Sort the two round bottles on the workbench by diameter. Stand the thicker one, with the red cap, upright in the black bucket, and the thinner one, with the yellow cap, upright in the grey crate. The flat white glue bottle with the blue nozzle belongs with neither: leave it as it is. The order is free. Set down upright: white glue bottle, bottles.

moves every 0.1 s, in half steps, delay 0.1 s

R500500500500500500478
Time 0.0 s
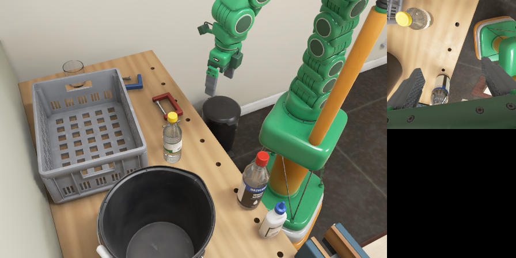C548 R526655434495600500557503582094e586575468

R488506497503492505500
R471514492504482514500
R460520489507474519500
R454520487507472521500
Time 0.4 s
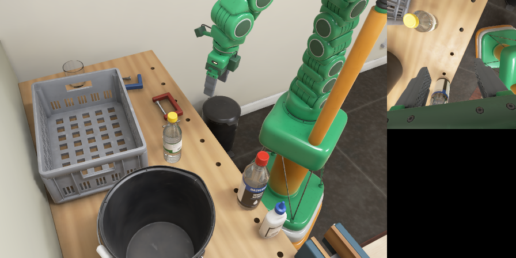C548 R522657433489599502549504587072e586576466

R454522487506472523500
R452522486506470524500
R454520487508470523500
R454520485506470523500
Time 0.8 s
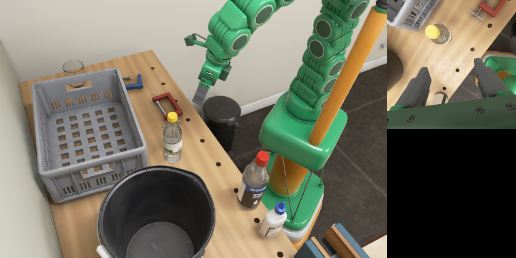C548 R511662430473596503529505596072e586579462

R454524485506472523500
R458526488506472523500
R458522486506472523500
R460520487506472523500
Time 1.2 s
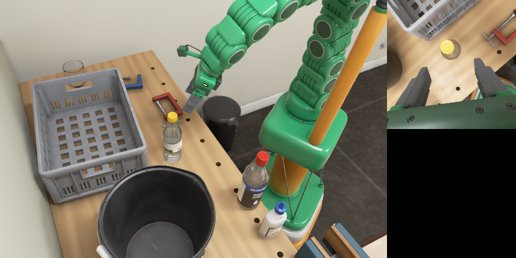C548 R501668426456590501505502600072e585583458

R474516490504480516500
R489508495502490509500
hold
hold
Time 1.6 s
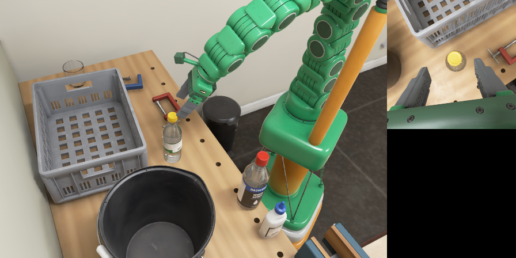C548 R497670425450587498495499600072e585585457

hold
hold
R488520505
R477542508
R473552507
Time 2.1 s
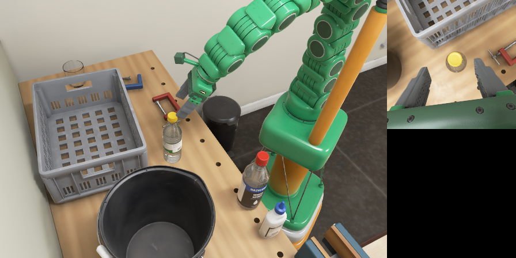C548 R496672425450586498495500600072e584586457

R474550503
R480542503
R489532503498500499460
R496518501498500499460
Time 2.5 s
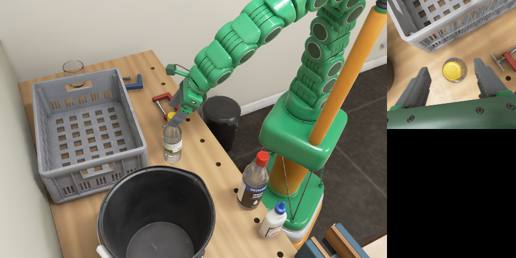C548 R491682426450586498495499600072e577591455

R498508499500500500460
R500502500500500500464
hold
R500500500
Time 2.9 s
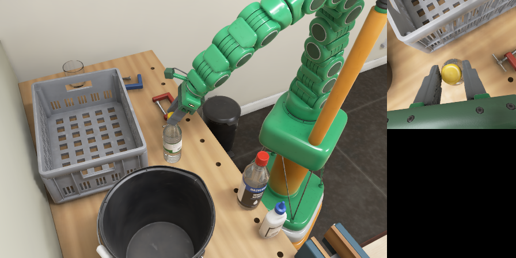C548 R490685426450587498496500600031e576592455

hold
hold
hold
R500484500
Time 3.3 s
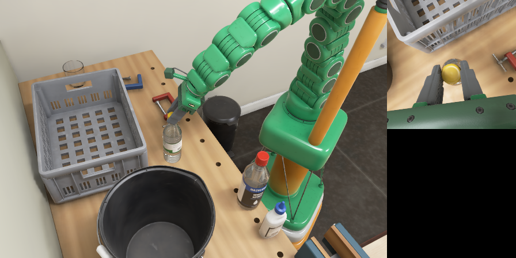C548 R490685426450587498496500600030e576592455

R500466500
R500444500
R500426500
R496408501
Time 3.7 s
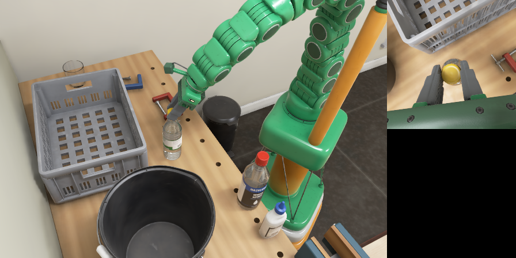C548 R490679426450587497495500600030e577589457

R492396500
R489396501
R483394501
R472400503
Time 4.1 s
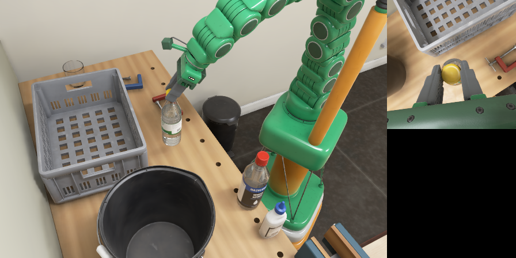C548 R489658427450587498495500600030e579582462

R460402501
R445416495
R436432492
R432450491
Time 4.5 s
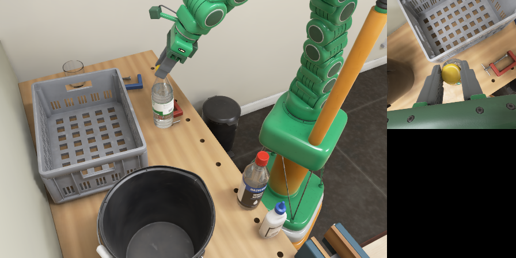C548 R481638427451587498496500600030e573578462

R432470489
R444482490501502502500
R457492492
R478496496
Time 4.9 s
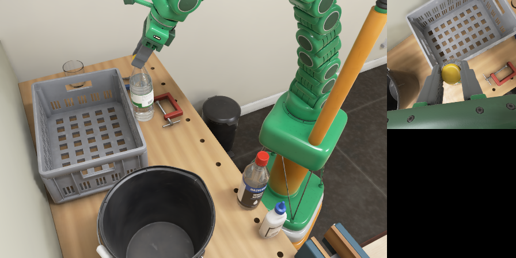C548 R466630425451587499497500600030e558583456

hold
hold
hold
hold
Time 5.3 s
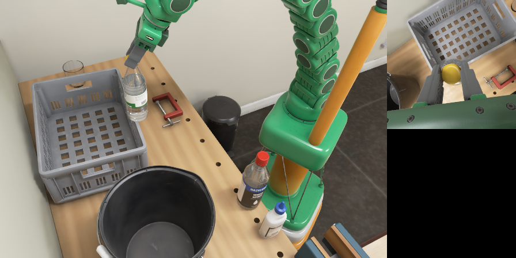C548 R464630425450587499497500600030e557583456

R482500497
R462502493
R444510490
R433516487499502502500
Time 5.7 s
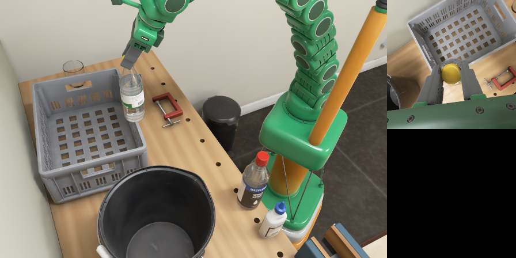C548 R460631424451587499497500600030e553585454

R425538487
R425552487499502502500
R432570489499502502500
R444576490
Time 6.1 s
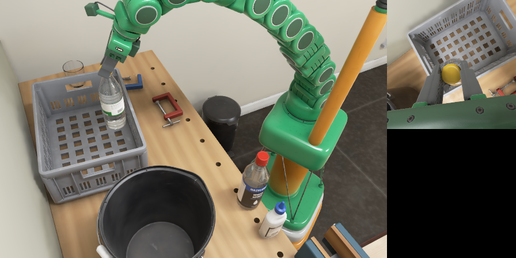C548 R443640421450587500499500600030e535600447

R460588495
R471592498499502502500
R483590501
R492584500
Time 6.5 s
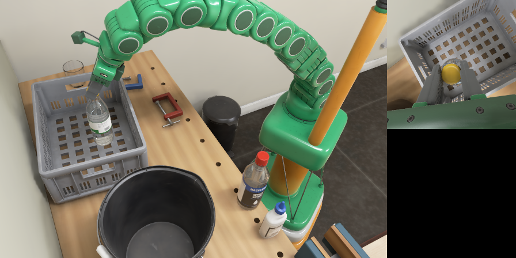C548 R435657420450586500500500600030e530606447

R496576499
R500566500
R502552501
R504540501
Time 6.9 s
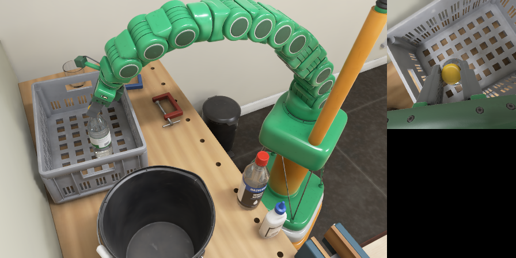C548 R433676420450586500500500600030e529612447

R502528501
R502522501
hold
hold
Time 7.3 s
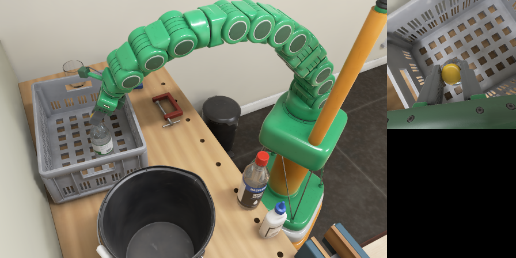C548 R433682420449586500500500600030e528613447

R500506500501500498532
hold
hold
hold
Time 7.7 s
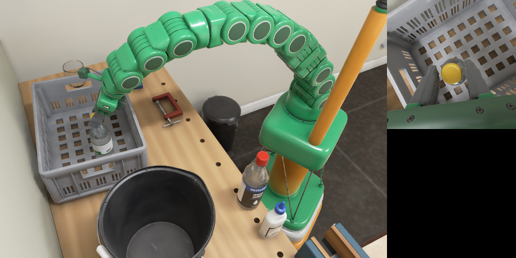C548 R433682420450586500500500600050e528613447

hold
hold
R516478496500500500510
R533456493
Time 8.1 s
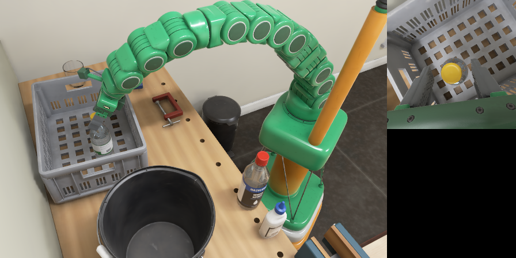C548 R433682420450587500500500600063e529612447

R560450486500492500500
R585454478498482501500
R601460475498478501500
R605470474500476500500
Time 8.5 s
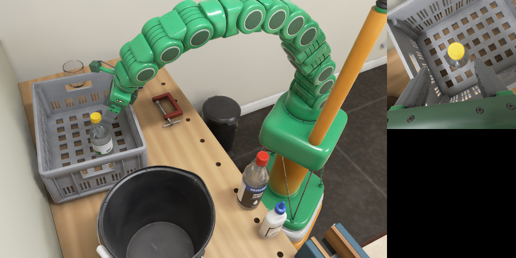C548 R445673417449586497493500600072e539603449

R608480472500474500500
R608478472498474499500
R610484473498474499500
R612486472500474500500e572466531
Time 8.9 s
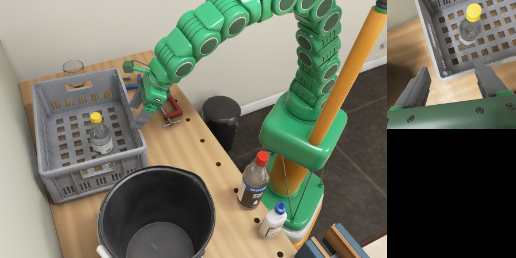C548 R471668410450585485473500596072e562590455

R611486469500474500500
R610490471500474500500
R612490472498474499500e560478538
R613492470498474499500e550484545
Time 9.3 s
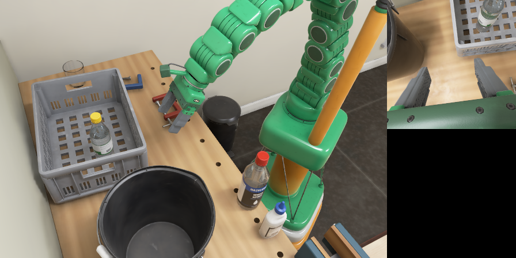C548 R492666405452585477458500591072e574586459

R611494469500474500500e544488542
R612496472500474500500e540490541
R612496472498474499500e539492538
R614498472498474499500
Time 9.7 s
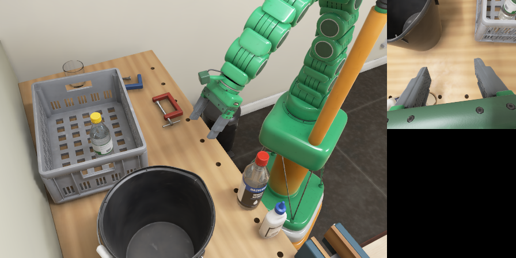C548 R516665398456584468441500581072e586583468

R612500472500474500500
R610498471500474500500e528498527
R601500475501476498500e520502526
R588502475499478498500
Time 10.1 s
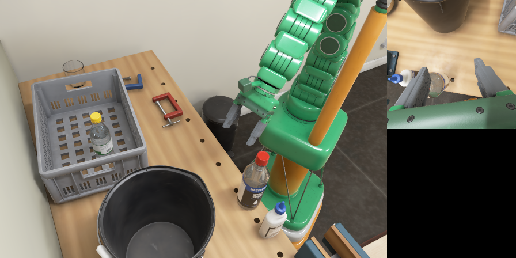C548 R543664391462583459426499567072e597582474

R570502480498482499500
R554502484500486500500
R531500492
R511500497
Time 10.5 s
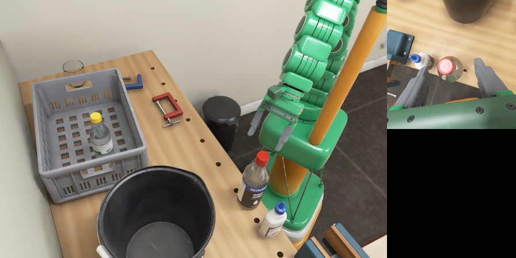C548 R556665388467583456419499559072e600582475

hold
hold
R496520491
R492542483498500499500
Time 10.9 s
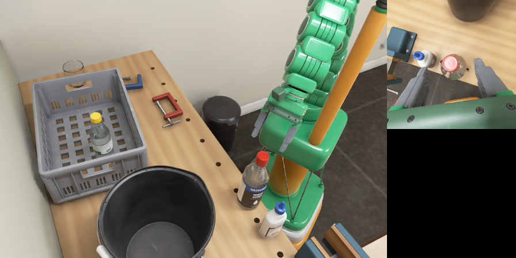C548 R557666387468583455419500558072e600582474

R491552481
R490550483
R490540483
R493530490499500502460
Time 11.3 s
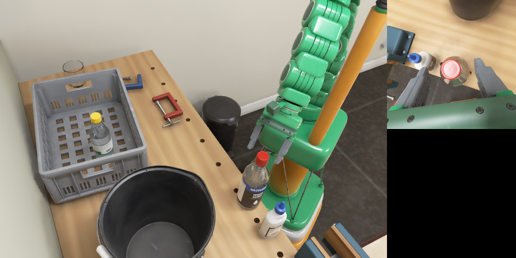C548 R555676383468583455419500558072e598586467

R497516497499500502460
R500506500500500500460
hold
hold
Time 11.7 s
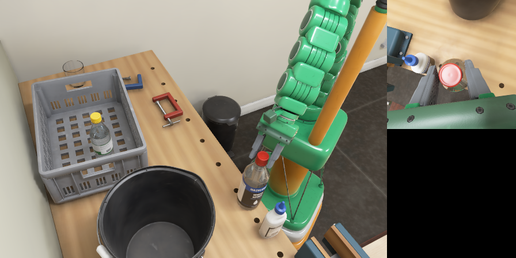C548 R554680382467583455419500558036e598587465

hold
R498482499
R496462501500502500500
R486436504498506499500
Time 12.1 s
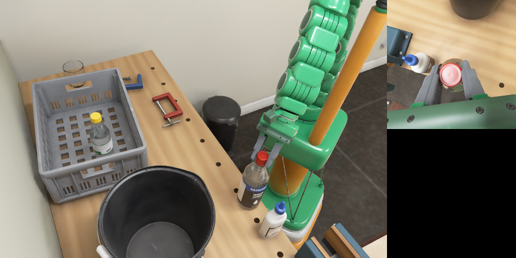C548 R554678382468583455419500558033e597586466

R477418508499508502500
R468402510499512502500
R461398512500516500500
R451396513498518501500e503470511
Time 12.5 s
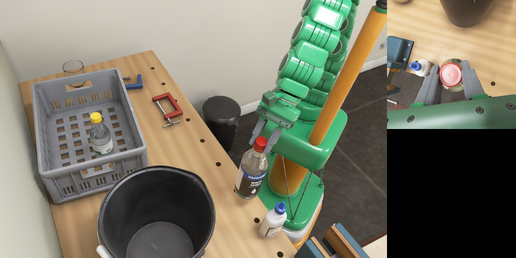C548 R550663384465583457422500563033e597581471

R445398511497518503500e503470503
R441400510499518504500e500474494
R439402510499520502500
R436406505499520504500
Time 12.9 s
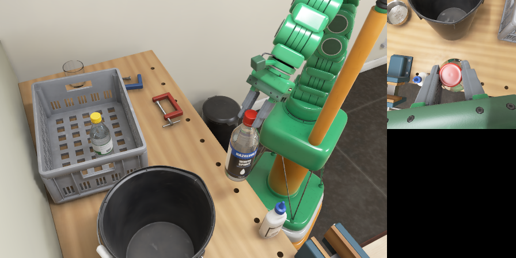C548 R538641387460583461431500572033e596575472

R434406500497520503500
R430408491496522505500
R428414482496522505500
R428422467496520507500
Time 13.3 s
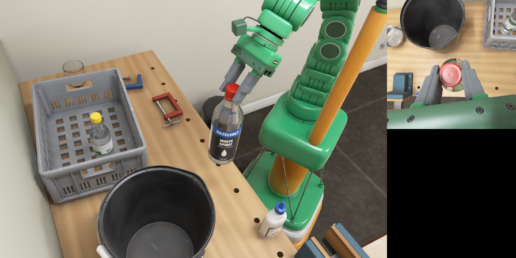C548 R522620387453582468444500583033e592571462

R432436456498518508500
R438450447496516507500
R446464443496512507500
R456480450496510507500
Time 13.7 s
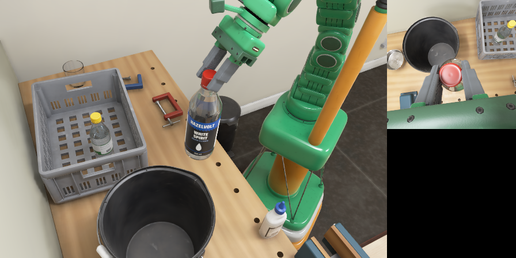C548 R508607378447580473455500589033e585575443

R468488458498508508500
R483494472
R494494490
hold
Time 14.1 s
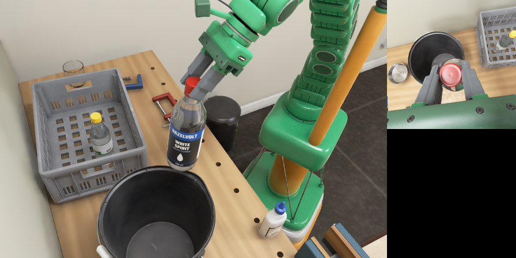C548 R502606370443578475459500591033e583578434

R501498502499500502500
hold
hold
R490496483498502501500
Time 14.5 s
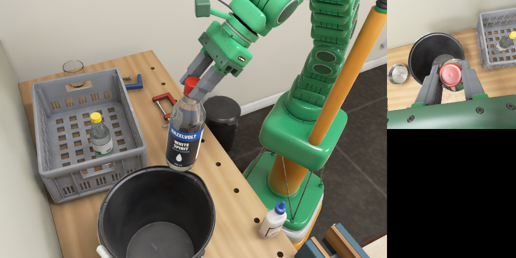C548 R502606370442578475459500591033e583578435

R479502463497504503500
R470516444498506506500
R468530437498506506500
R502496501500500500500
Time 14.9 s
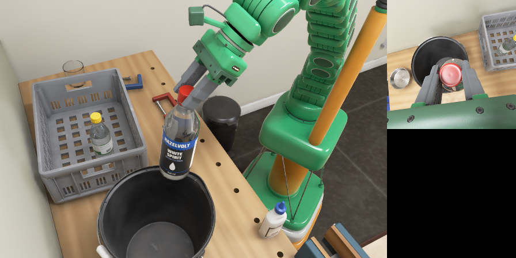C548 R498607364441577476462500592033e580583426

hold
hold
hold
hold
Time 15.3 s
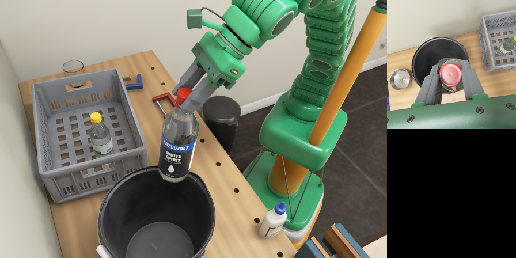C548 R499607364441577476462500592033e580583426

R502496501499500502500
hold
hold
hold
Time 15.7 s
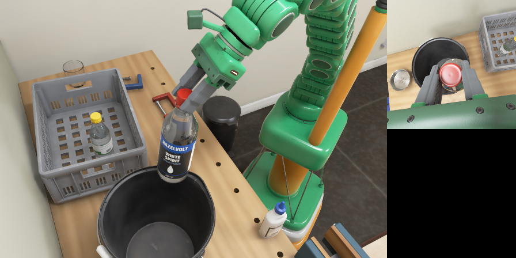C548 R499607363441577476462500592033e580583426

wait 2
R500496500
R499496498
R497496495499502502500
R494496490499502504500
R493498488
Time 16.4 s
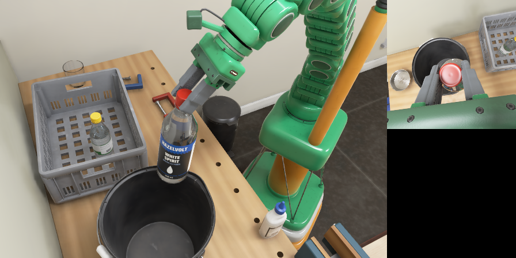C548 R498607363440577476463500593033e580584424

R492502485497502503500
R492504483e490508491
R493508481e486510490
R488516482499502502500e483516487
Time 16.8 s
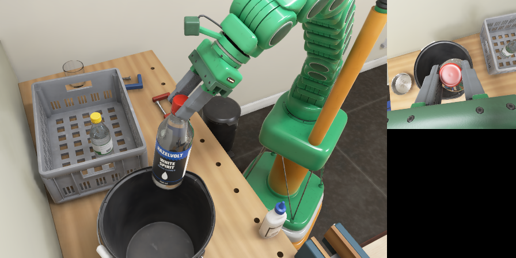C548 R496608359439575476464500593033e577587421

R489516480
R490518483
R492520483
R493518488500500500500e484516491
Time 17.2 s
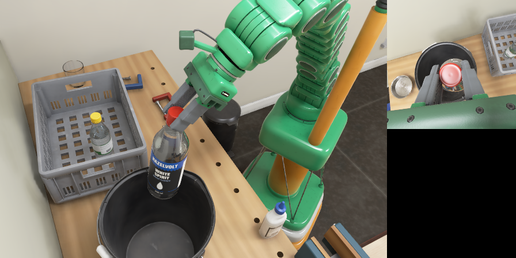C548 R494613355438575476464500593033e575590418

R494514492
R495510495
R501502496
R502496501500500500500
